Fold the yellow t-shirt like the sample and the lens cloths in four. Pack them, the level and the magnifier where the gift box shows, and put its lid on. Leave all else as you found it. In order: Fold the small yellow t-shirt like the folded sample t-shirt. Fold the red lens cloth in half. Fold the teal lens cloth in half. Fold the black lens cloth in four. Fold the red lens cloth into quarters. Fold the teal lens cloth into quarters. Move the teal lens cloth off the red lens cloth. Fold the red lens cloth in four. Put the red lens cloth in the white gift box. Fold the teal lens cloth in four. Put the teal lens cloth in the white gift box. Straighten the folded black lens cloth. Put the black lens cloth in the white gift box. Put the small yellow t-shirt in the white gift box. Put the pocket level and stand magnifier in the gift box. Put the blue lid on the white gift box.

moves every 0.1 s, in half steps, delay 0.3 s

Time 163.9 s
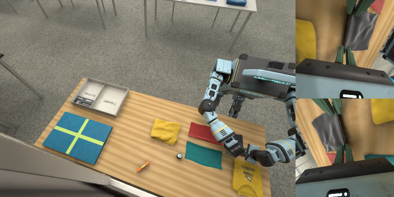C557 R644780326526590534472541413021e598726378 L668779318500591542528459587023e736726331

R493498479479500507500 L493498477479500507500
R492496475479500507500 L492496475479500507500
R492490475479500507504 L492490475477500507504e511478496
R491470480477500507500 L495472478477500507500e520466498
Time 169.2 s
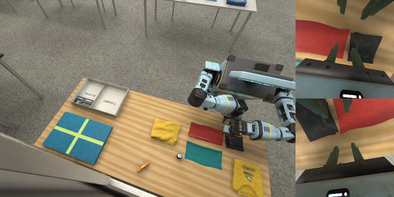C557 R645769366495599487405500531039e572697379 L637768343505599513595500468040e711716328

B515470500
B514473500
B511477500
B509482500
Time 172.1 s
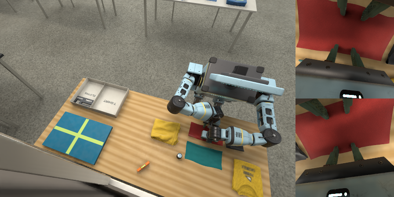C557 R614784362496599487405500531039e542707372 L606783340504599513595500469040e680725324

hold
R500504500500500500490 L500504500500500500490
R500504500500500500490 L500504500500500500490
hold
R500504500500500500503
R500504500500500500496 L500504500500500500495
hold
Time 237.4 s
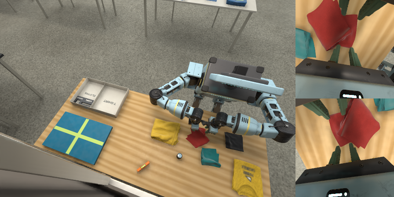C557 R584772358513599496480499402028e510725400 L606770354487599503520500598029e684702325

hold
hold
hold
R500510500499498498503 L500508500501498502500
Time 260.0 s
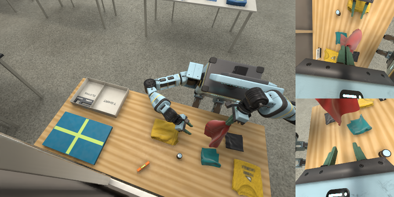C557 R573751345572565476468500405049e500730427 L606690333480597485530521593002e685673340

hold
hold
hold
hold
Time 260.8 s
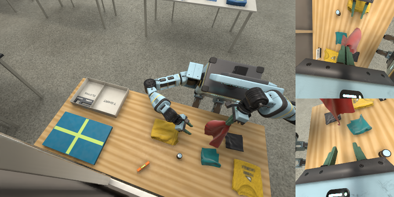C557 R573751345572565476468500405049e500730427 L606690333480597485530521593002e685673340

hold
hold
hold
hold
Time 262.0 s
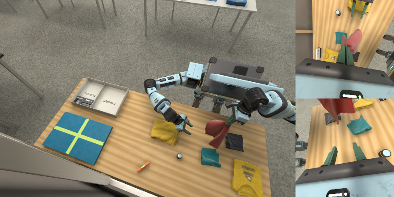C557 R573751345572565476468500405049e500730427 L606690333480597485530521593002e685673340

hold
hold
hold
hold
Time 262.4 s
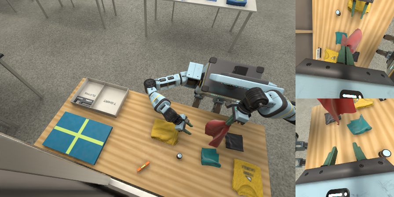C557 R573751345572565476468500405049e500730427 L606690333480597485530521593002e685673340

hold
hold
hold
hold
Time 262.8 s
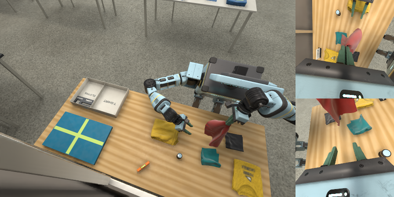C557 R573751345572565476468500405049e500730427 L606690333480597485530521593002e685673340

hold
hold
hold
hold
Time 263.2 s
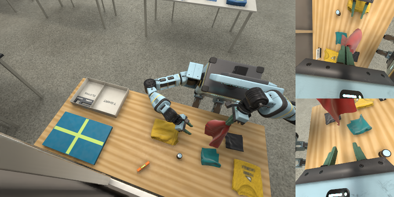C557 R573751345572565476468500405049e500730427 L606690333480597485530521593002e685673340

hold
hold
hold
hold
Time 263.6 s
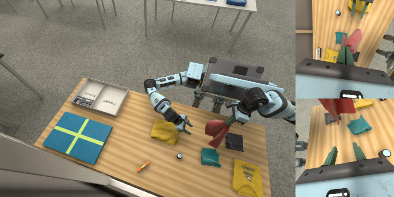C557 R573751345572565476468500405049e500730427 L606690333480597485530521593002e685673340

hold
hold
hold
hold
hold
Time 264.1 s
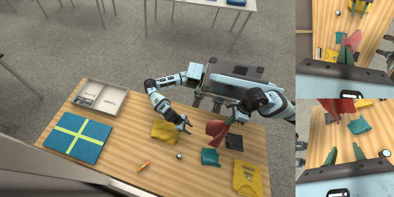C557 R573751345572565476468500405049e500730427 L606690333480597485530521593002e685673340

hold
hold
hold
hold
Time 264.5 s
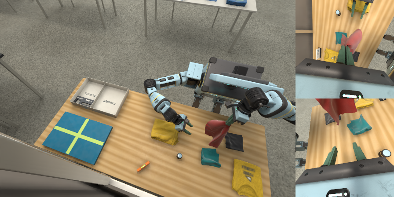C557 R573751345572565476468500405049e500730427 L606690333480597485530521593002e685673340

hold
hold
R513496496498500492500
R527492492495498485497
R543490489491498478507
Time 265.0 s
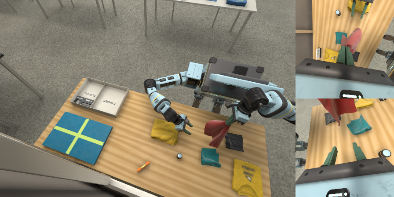C557 R573751345572565476468500405049e500730427 L606690333480597485530521593002e685673340

R552486486488500470505
R556484484490500468500
R557486482491500471490e510524478
R559498481494500481493e512520471
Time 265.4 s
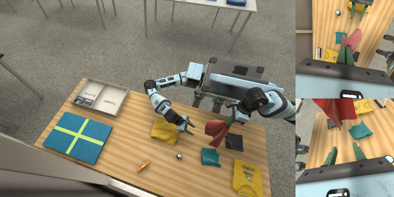C557 R580749343580553474469500405049e501734425 L606690333480597485530521593002e685673340

R560510483496500489494e516520464
R550514486498500494500e513516469
R535510491499500496500
R517506495
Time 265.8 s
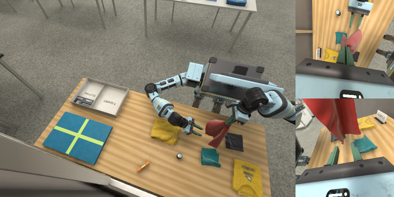C557 R593747339589536471469500405033e503739419 L606690333480597485530521593002e685673340

hold
hold
hold
hold
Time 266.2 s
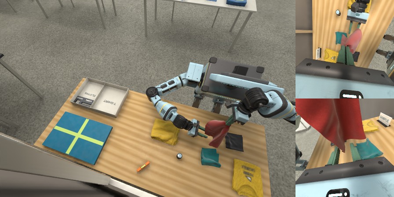C557 R599749337590534471469500405033e505741415 L606690333480597485530521593002e685673340

hold
hold
R500500500500500500467
hold
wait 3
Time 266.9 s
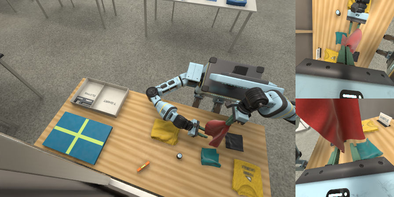C557 R599749337589534471469500405026e505741415 L606690333480597485530521593002e685673340

hold
hold
hold
hold
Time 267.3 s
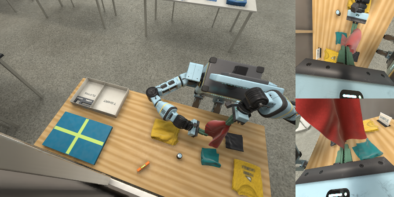C557 R599749337589534471469500405002e505741415 L606690333480597485530521593002e685673340

hold
hold
hold
hold
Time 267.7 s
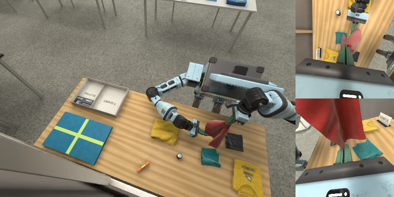C557 R599749337590534471469500405002e505741415 L606690333480597485530521593002e685673340

hold
hold
hold
hold
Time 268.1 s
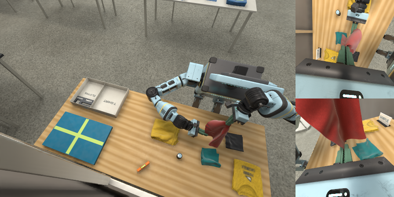C557 R599749337590534471469500405002e505741415 L606690333480597485530521593002e685673340

R494494502501500504500 L508504498501500504500
R487486504501502508500 L515508495502502508500
R481480506502502514500 L525512492506504511500
R477476507503500516500 L530516490509504514500
R473474508504500518500 L534518487509502516500
R471474509504500518500 L536518487509502516500
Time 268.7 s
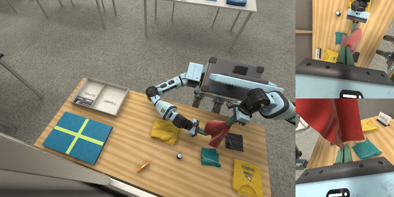C557 R597747338588538470468499405002e504737416 L608691332476596486530521593002e691676336

R471472509504500518500 L534518489507504517500
R471472507504500518500 L534518489507504517500
R473472507502500518500 L534518489509504516500
R473472508502500518500 L534518489509504516500
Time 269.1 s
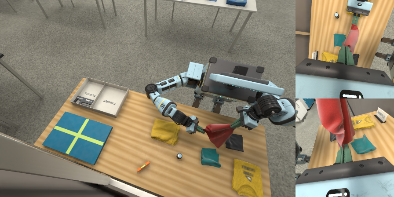C557 R591742340582550471469497405002e502730417 L615695329465593493530518594002e703684331

R477472507504500518500e499466498 L529520493509504514500
R483470505504500518500e502462493 L522522495508502512500e545532496
R489468504502500520500 L513526496508502512500e537530497
R492468502502502520500 L510528497507502510500
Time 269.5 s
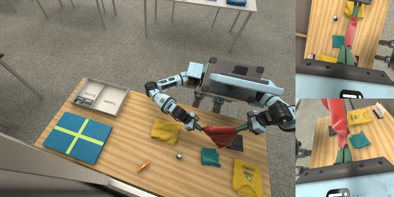C557 R586736341575560472469495405002e502726417 L622698327454589499531516594002e713690328

R496468499502502518500 L508530498507502510500
R496468501501502516500 L508530498508502512500
R496466501502502518500 L508530498508502512500
R496466501502502518500 L508530498507502510500
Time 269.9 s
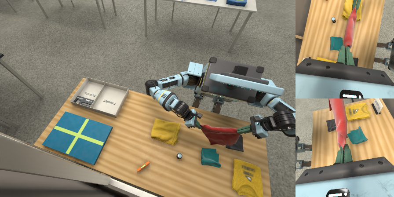C557 R583729342565571473469493405002e503718415 L625704326447584505531513594002e721698327

R496466501504502518500 L508530498506502511500
R494466500502502518500 L506530498506502511500
R494466500502500518500 L508530498507500510500
R494468502502500518500 L508530499507500510500
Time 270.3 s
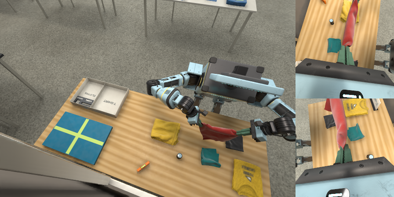C557 R581721342553580473469489406002e507709409 L627711326439578512531510594002e728708327

R498466501502502518500 L504530499507502510500e525528507
R502466499502504518500 L496530501507502510500
R503468497502504518500 L490532503507500508500
R505468496502502518500 L487536504506500506500
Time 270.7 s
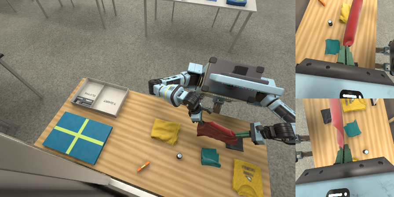C557 R580714342541587474469486406002e511701405 L629718325433572516531508595002e734715328

R509466495502502518500 L483534505506500506500
R510466497502504518500e532456483 L483534507506500506500
R510468497502504518500e534456487 L483534507506500506500
R508466498502502518500e536458487 L483534507506500506500
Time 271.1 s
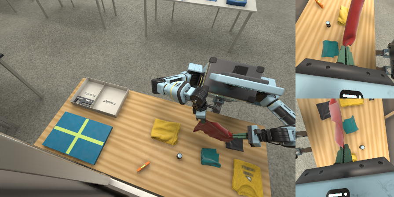C557 R581707342530592475469484406002e515695401 L627724326429568519531505595002e735719328

R507466496502502518500 L483534505506500506500
R509466495502504518500 L485534505504500507514
R511466496504504518500 L487536504504502507512
R511466496503504516500 L490536503504500507525e506520505
